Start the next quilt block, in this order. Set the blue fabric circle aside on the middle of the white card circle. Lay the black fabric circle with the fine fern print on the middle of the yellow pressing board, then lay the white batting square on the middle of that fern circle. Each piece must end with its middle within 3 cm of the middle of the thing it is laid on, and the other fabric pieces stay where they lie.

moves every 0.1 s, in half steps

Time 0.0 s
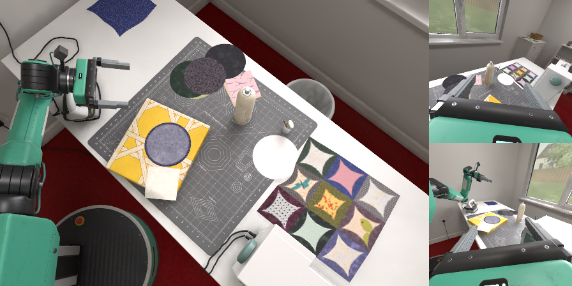C572 R496700212480507598594473521110e443759132 L442681351596528505507495400110e342738379

R499498498 L498498497
R499496498 L498494497
R496488498e500490500 L497486499e500488500
R496476498e500478500 L497476499e499478498
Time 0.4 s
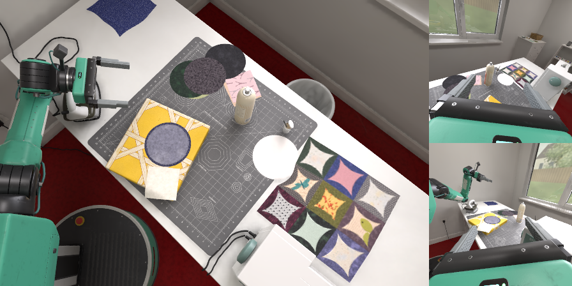C572 R496699212480507598594473521110e443758132 L442679351596528505507494400110e342737379

R498466497e500466500 L496466498e499468498
R499458498e501460502 L498458497e500458500
R499450498e503454501 L498450497e502450503
R496444498e505452501 L497444499e506446506
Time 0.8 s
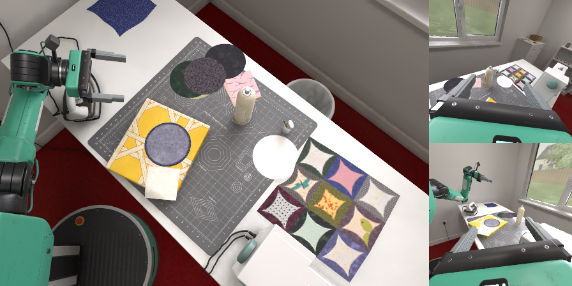C572 R496689212480507598594473521110e443749132 L442669351596528505507494400110e342729379

R496450498e503456501 L497450499e505452504
R499456498e501458502 L498456497e501456502
R499458498e500458500 L498456497e500458500
R498456497e500458500 L498454497e500456500
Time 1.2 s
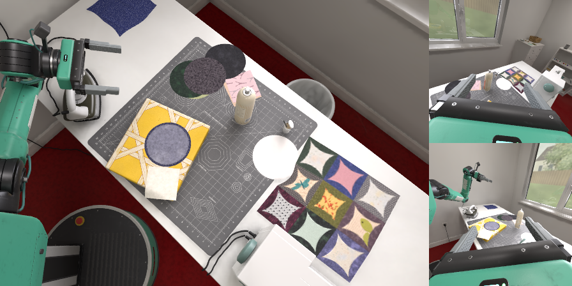C572 R496680212480507598594473521110e444740132 L442660351596528505507494400110e343719379

R496456498e500458500 L496454498e500456500
R496458498e498460501 L496458498e500458500
R498458497e501458502 L499458498e500458500
R499456498e501458502 L499454498e501456502
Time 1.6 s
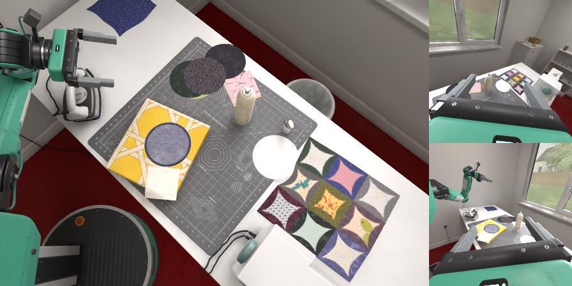C572 R496671212480507598594473521110e443731132 L442651351596528505507494400110e343710379

R499458498e501458502 L498456497e500456500
R496458498e500460500 L496458498e497458499
R496458498e500460500 L496458498e500458500
R498458497e501460502 L496458498e500458500
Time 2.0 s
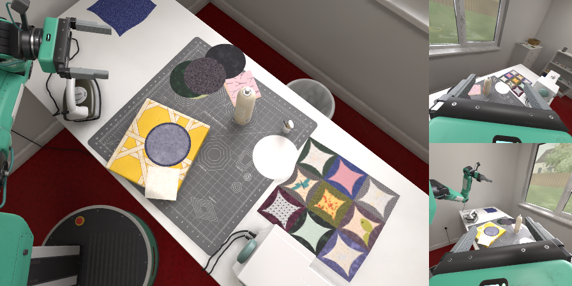C572 R496662212480507598594473521110e443722132 L442642351596528505507494400110e343701379

R499458498e501458502 L498456497e501458502
R499458498e500458500 L498456497e500458500
R496456498e500456500 L498456497e500456500
R496456498e501458502 L496456498e500456500
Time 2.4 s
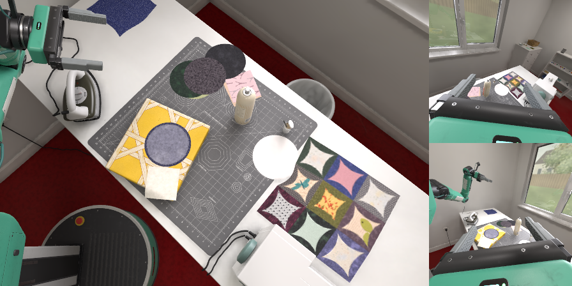C572 R496653212480507598594473521110e443713132 L442633351596528505507494400110e343692379

R498460497e499460503 L496458498e497460499
R498468497e496464500 L499468498e493466495
R498480497e496476500 L499480498e495478496
L496490498e499490498
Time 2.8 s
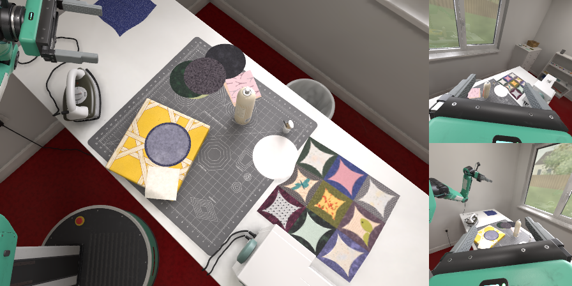C572 R496647212480507598594473521110e442706132 L442628351596529505507494400110e342685378

hold
R497496499
hold
hold
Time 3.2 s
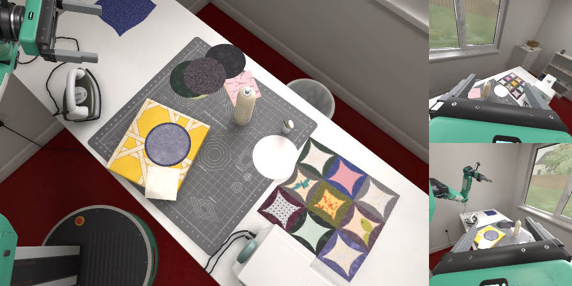C572 R496647212480507598594473521110e442705132 L442627351596528505507494400110e342685378

hold
L500498496
L503500494503502501500
L510504490504506502500
L516510484505510501500
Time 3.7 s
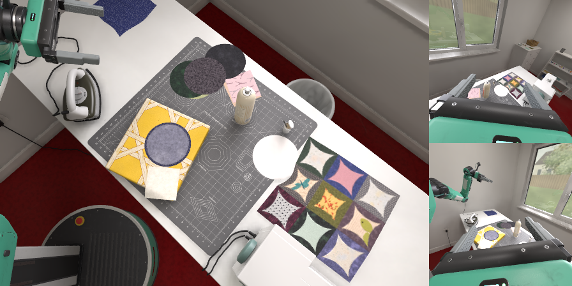C572 R496647212480507598594473521110e442705132 L443628350596529504505496400110e342684379

L520514479506512503500
R498498497 L525518476509514504500e510496506
L531524470510518506500e517496506
L536530467512520505500e515494505
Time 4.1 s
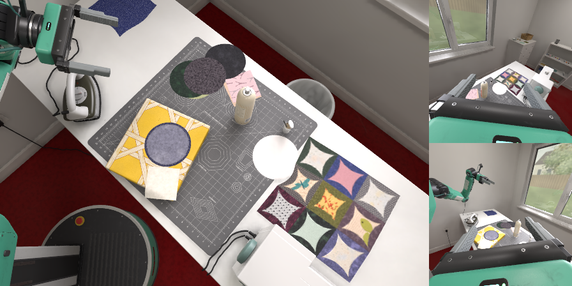C572 R496647212480507598594473521110e443705132 L449633345595532495494502400110e344684379

L538534462512522505500e513490506
L539542456515526505500e514490508
L542546453515528505500e517488509
L541554451514528504500e515488505
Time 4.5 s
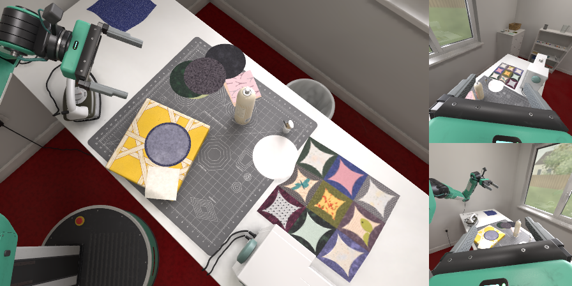C572 R496647212480507598594473521110e443706132 L459642337591537482476512404110e347682381

L539560447515530503500e515488505
L537568444515532503500e517486506
L536574442515532503500e521484509
L531582442515532503500e523482508
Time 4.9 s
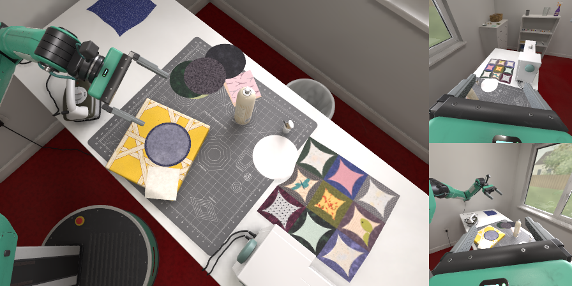C572 R496647212480507598594473521110e443706132 L468657325584542466455521413110e350679382

L524588442515532503500e520484507
L518594443514532501500e517484506
L512600445513532499500e520480507
L504606447513532499500e518480508
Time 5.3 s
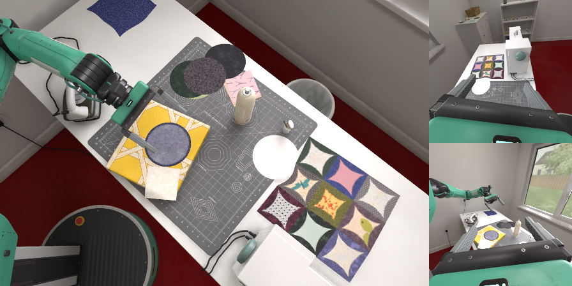C572 R496647212480507598594473521110e443706132 L473677314574547453436530429110e354676383

L495610452513530499500e518478508
L485612458513528499500e516478507
L475614461512526497500e517476506
L467610464508522498500e517474506
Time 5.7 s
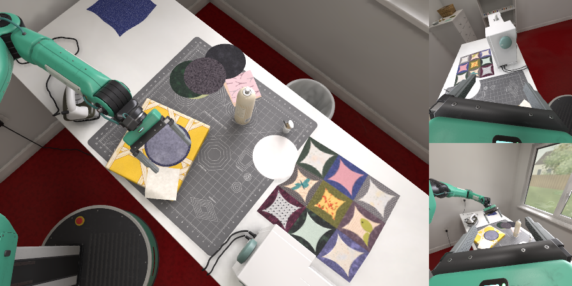C572 R496647212480507598594473521110e443705132 L471702304564551443423537447110e357672385

L461598465500518500500e516480504
L462574467488510500500e514482504
L470550469474498503500e515480505
L482526478463482508500e514484504
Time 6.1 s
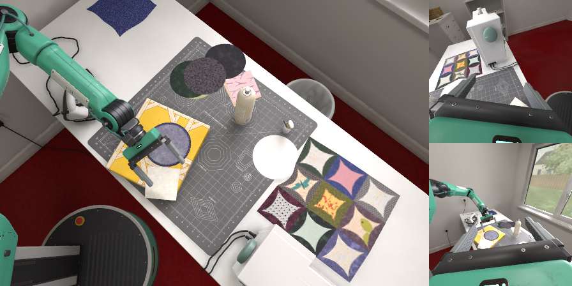C572 R496647212480507598594473521110e443705132 L465719297560546435420532450110e360666386

L498514497459468510500e510488501
L506512515461458513500
L511514535468454516500
L510524552473450518500
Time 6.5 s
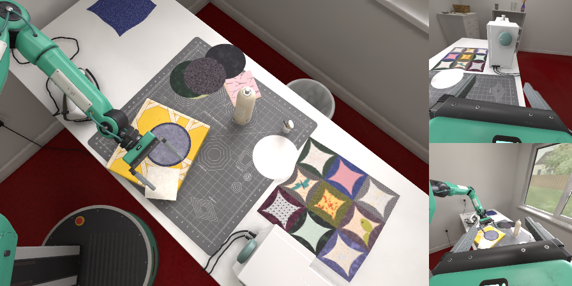C572 R496647212480507598594473521110e443705132 L466723300574535442436508423110e362663387

L505534564482448520500
L496544572487448521500
L487550577492450523500
L476556579498452524500
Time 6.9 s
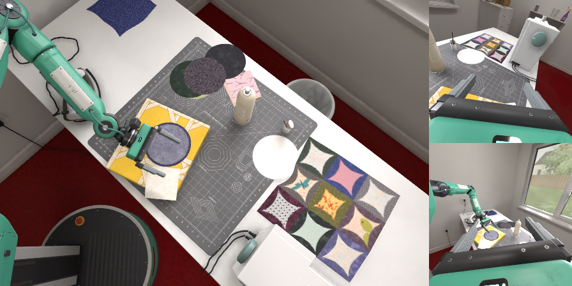C572 R496647212480507598594473521110e443705132 L466732315585542469470490405110e362659387

L468556576501454525500
L460554574503458526500e504488500
L454550568507462524500e504486502
L453542562509466523500
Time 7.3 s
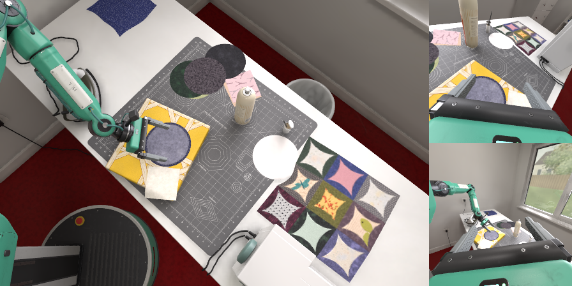C572 R496647212480507598594473521110e443705132 L459744332581558496503490401110e362656387

L451538554509470523500
L453532546507474519500
L457528537506478518500
L464520530506484515500
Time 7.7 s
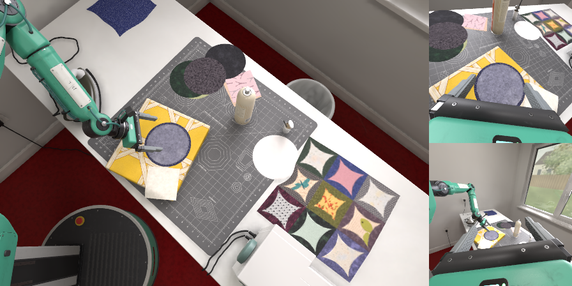C572 R496647212480507598594473521110e443706132 L449752343571569515524496403110e362654388

L473512521504488511500
L482508513
L491502505501496502500
L496498500
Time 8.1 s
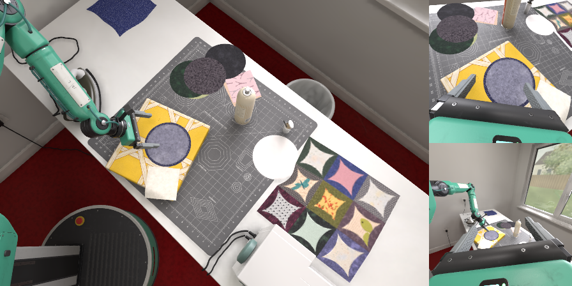C572 R496647212480507598594473521110e443706132 L445755346566573520530500404110e362654388

hold
hold
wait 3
L498496497
hold
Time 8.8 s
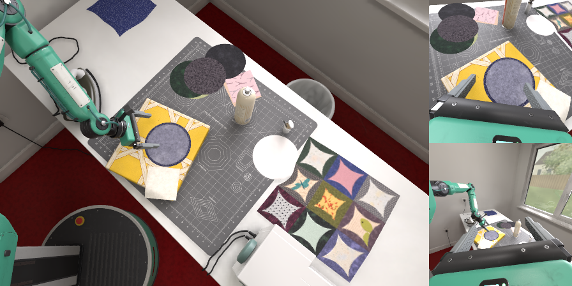C572 R496647212480507598594473521110e443706132 L445754346566573520530500405110e362654388

hold
hold
L503504501500500500492
L509514504500500500467
L523528508
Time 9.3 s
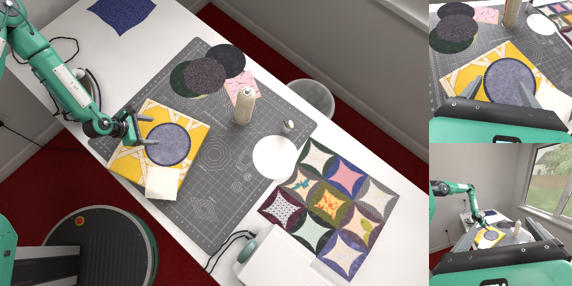C572 R496647212480507598594473521110e443706132 L447757346565573520530500405077e362655388

L531540510502500499476e514546496
L531542510e513548495
L527538507e510544494
L515536505
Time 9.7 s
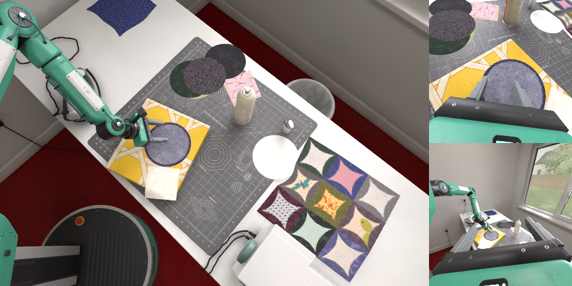C572 R496647212480507598594473521110e443705132 L453766349566573521530500405058e364665386

L508530502
L503526501
L502520499
L500510500
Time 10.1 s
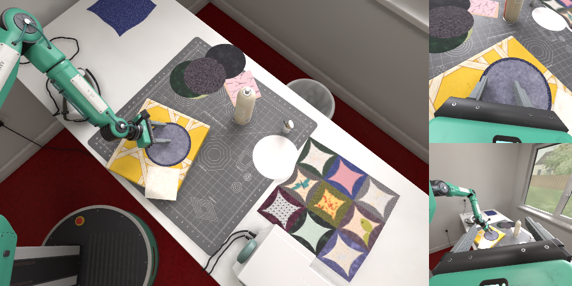C572 R496647212480507598594473521110e443705132 L454770349566572521530500405058e365670385

hold
hold
hold
L500508500499500503490
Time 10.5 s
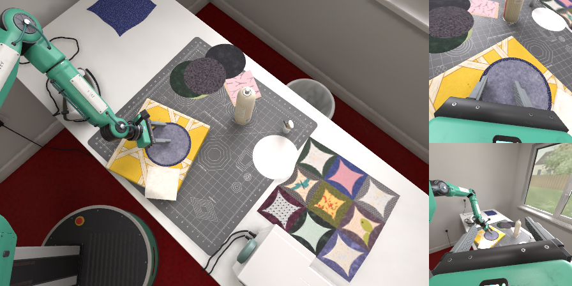C572 R496647212480507598594473521110e443705132 L454770349566572521530500405058e365670385

L500504500499500503490
L500504500500500500490
L498504501500500500490
L497504499500500500490
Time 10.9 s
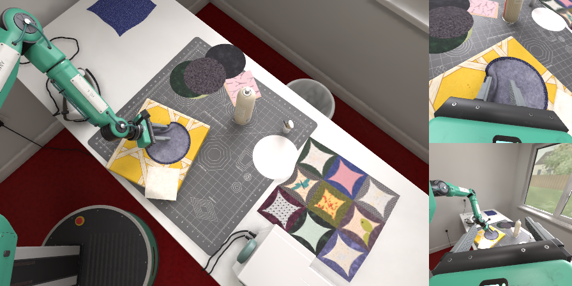C572 R496647212480507598594473521110e443705132 L455770349566572520530500404038e365670385

L497504499501500502490
L497504499499500503490
L497504499498500501490
L497504499500500500490
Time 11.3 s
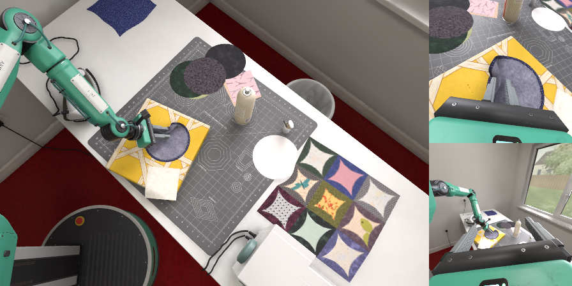C572 R496647212480507598594473521110e443705132 L455770349566572520529500404020e365670385

L497504499501500502490
L497504499499500503490
L497504499498500501495
L497504499500500500495
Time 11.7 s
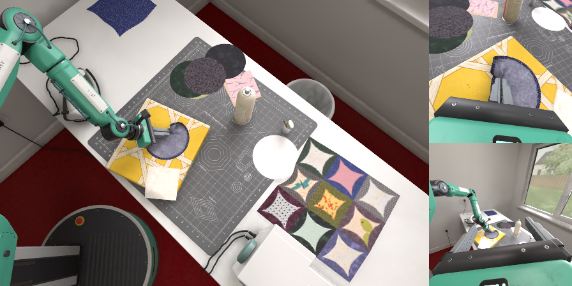C572 R496647212480507598594473521110e443705132 L455770349566572520529500404003e365670385

hold
hold
L497490499
L497474499
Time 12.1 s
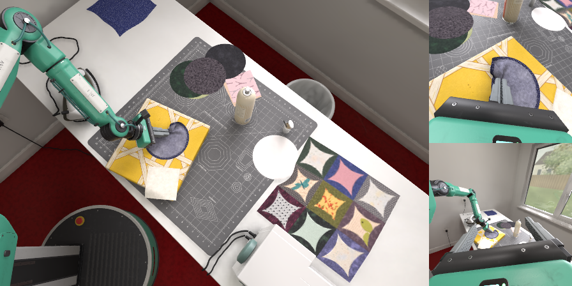C572 R496647212480507598594473521110e443705132 L455769349566572520529500404002e365669385

L501442497
L499418494
L499402494
L503398494
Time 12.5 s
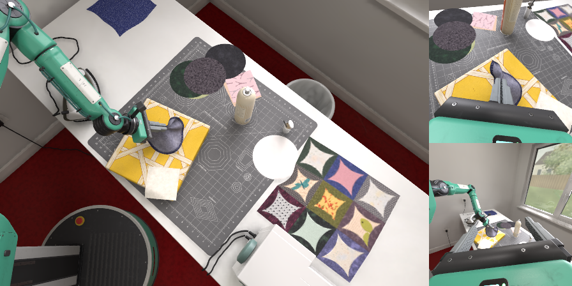C572 R496647212480507598594473521110e443705132 L455751348566572520529500404002e364658387

L515402489
L531414482
L562448471
L587482463
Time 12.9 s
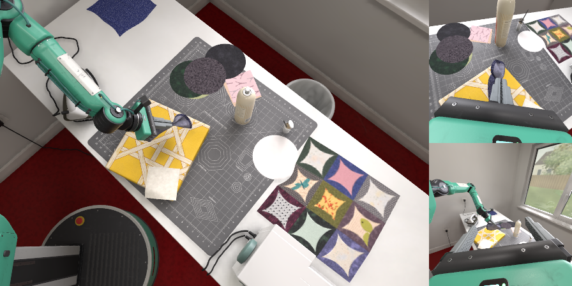C572 R496647212480507598594473521110e443705132 L464737344566573520529500404002e364653388

L600504458501500497500
L603508459
L600508458
L599508456501498497500e583588459
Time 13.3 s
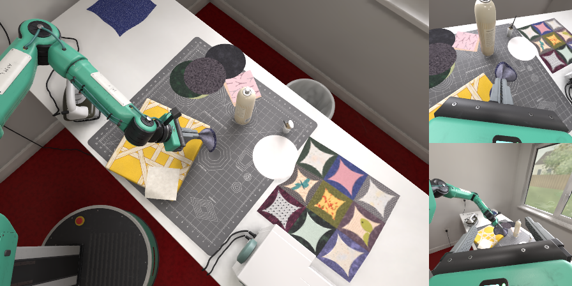C572 R496647212480507598594473521110e443705132 L487739335566572520529500404002e377677382

L599508456e586578452
L600508458502500496500
L600510458
L600510458
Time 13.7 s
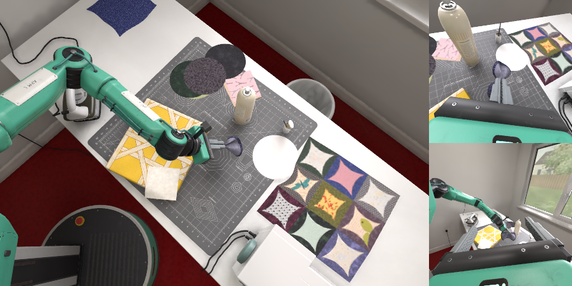C572 R496647212480507598594473521110e442705132 L509741326567571521530500405002e395692372

L599508459501500497500
L599508459
L600508458501500497500
L600510458501500497500
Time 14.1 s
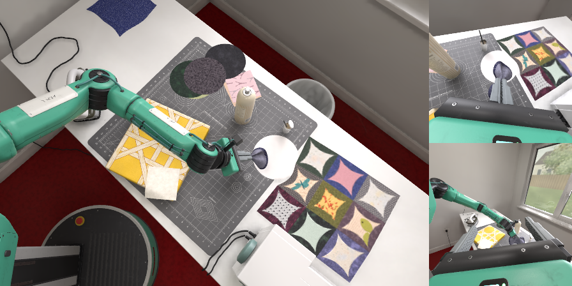C572 R496647212480507598594473521110e442705132 L531744317568570521530500404002e412699358

L600510461
L600508461501500497500
L600508461
L597510460502500496500
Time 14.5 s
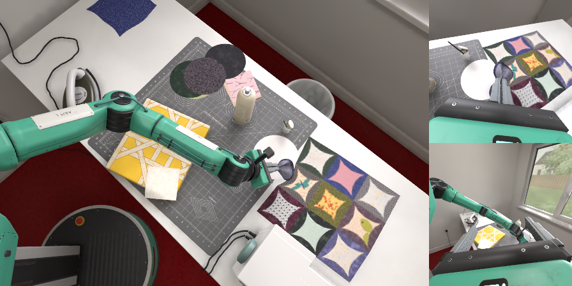C572 R496647212480507598594473521110e442705132 L553746309568570521530500404002e429701340

L592508463
L583506468
L560504479501498497500
L534502487
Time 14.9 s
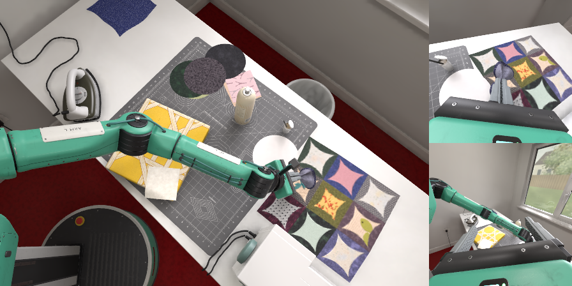C572 R496647211480507598594473521110e442705132 L569748302569569522530500405002e443697322

L514500496501500497500
hold
hold
hold
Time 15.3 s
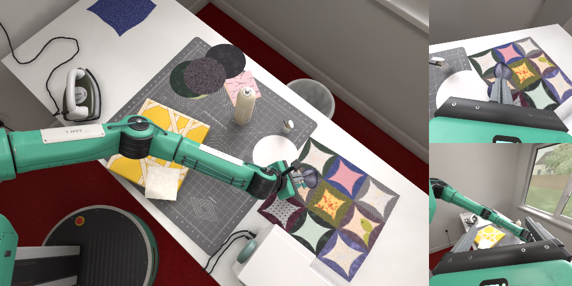C572 R496647212480507598594473521110e442706132 L570748302570568522530500405002e444696319

hold
hold
L497498502
L495498503
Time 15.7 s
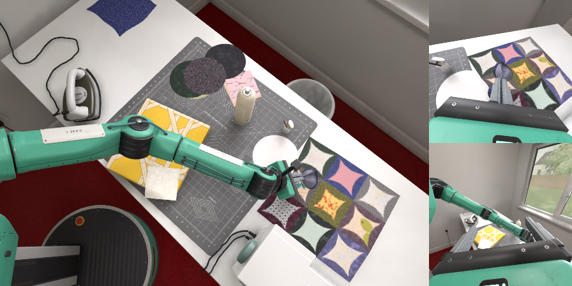C572 R496647212480507598594473521110e442706132 L570748302570568522530500405002e444696319

L497498502
hold
hold
hold
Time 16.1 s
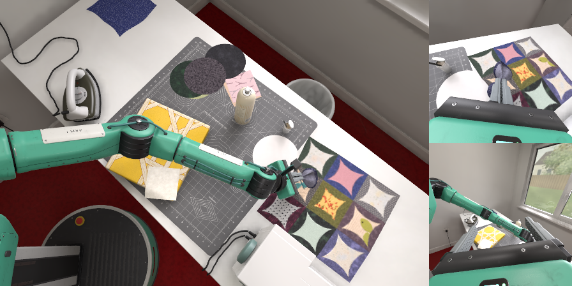C572 R496647212480507598594473521110e442705132 L570748302570568522530500405002e444697320

hold
hold
hold
L495504507
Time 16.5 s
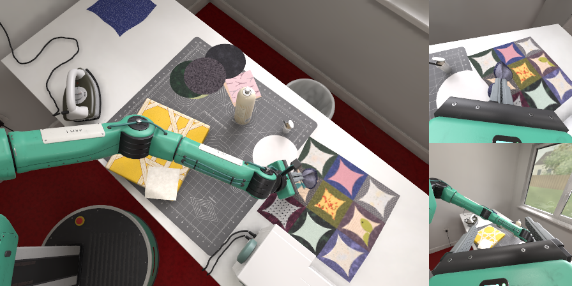C572 R496647212480507598594473521110e442705132 L570748302570568522530500405002e444697320

L490514519500498500500
L483524538500494500500
L476530554500494500500
L470532568500492500500
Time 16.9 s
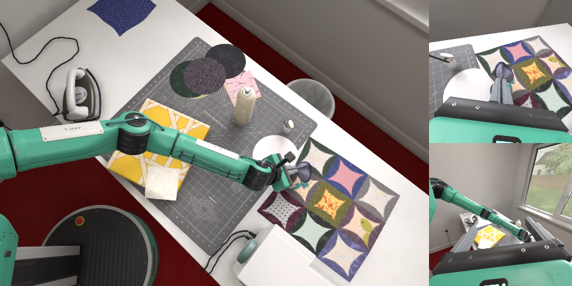C572 R496647212480507598594473521110e442706132 L567754311569569525533500406002e441699323

L467534575500492500500
L467534575500494500500
L466536573500494500500
L469538569
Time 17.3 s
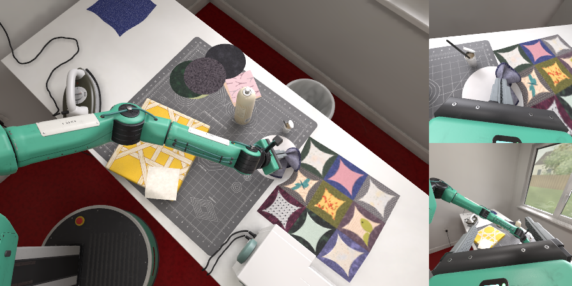C572 R496647212480507598594473521110e442706132 L560762327567569528538500408002e435702331

L470540564
L474538555
L478538545
L487538521
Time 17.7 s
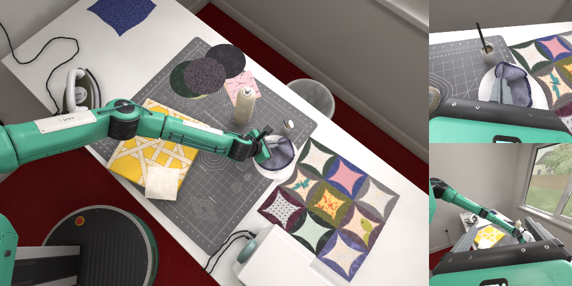C572 R496647212480507598594473521110e442705132 L556772339567569528538500408002e431704335

L497538502
L501532490
L499524494
L498510497
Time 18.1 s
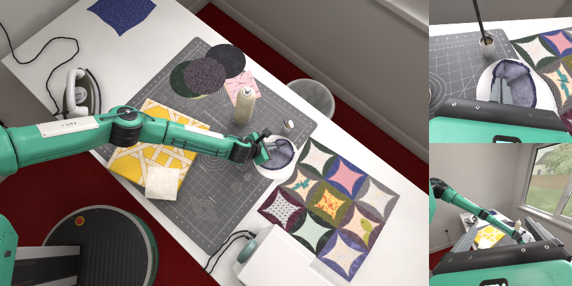C572 R496647212480507598594473521110e442705132 L556777338567568528538500408002e432706331

L496506498
L496506498498500501500
hold
hold
hold
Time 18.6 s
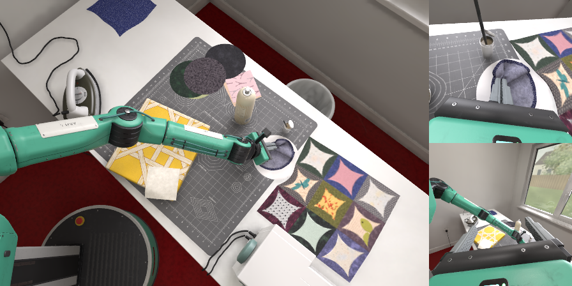C572 R496647212480507598594473521110e442705132 L556777338568568528538500408002e432706331

L496504498499500503540
L496504498499500503540
L496504498500500500540
L496504498500500500529
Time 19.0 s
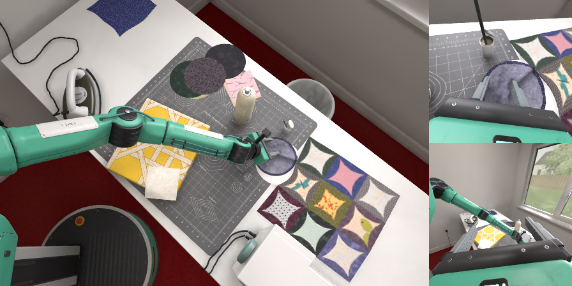C572 R496647212480507598594473521110e442705132 L556777338568568528539500408057e432706331

hold
hold
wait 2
L494492494
L489476488
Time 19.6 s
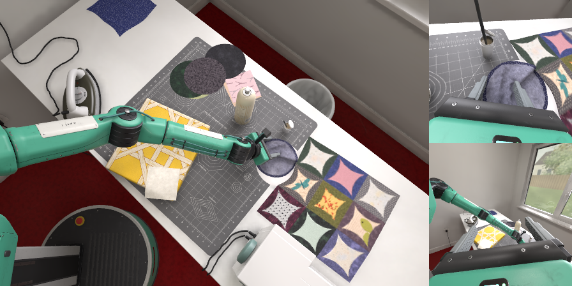C572 R496647212480507598594473521110e442705132 L556777337567568528539499408060e432706331

L482450481
L470432476
L452428484
L431436496499500503500
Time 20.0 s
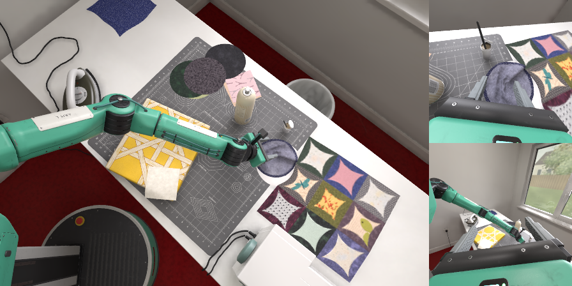C572 R496647212480507598594473521110e442705132 L550765333567568528539500408060e425704342

L412452512
L401464525498498501500
L396474533498496501500
L396476535
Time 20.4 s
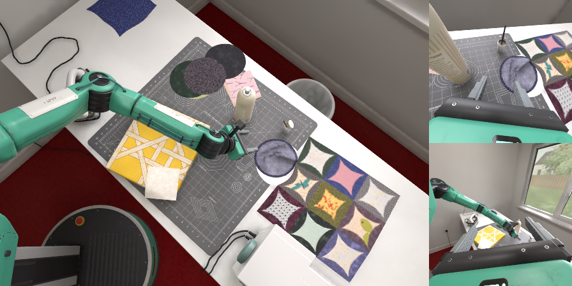C572 R496647212480507598594473521110e442705132 L530757338566569528540500408060e409701359

L395478538499498503500
L397480541499498503500
L403484552499496503500
L407488563
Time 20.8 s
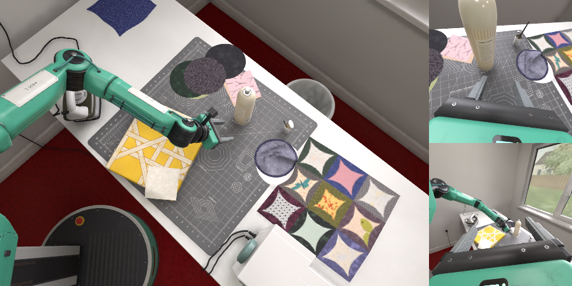C572 R496647212480507598594473521110e442705132 L509753347565570529542500409060e392693372

L420494577501496502500
L433500588
L452508597500496500500
L467512602
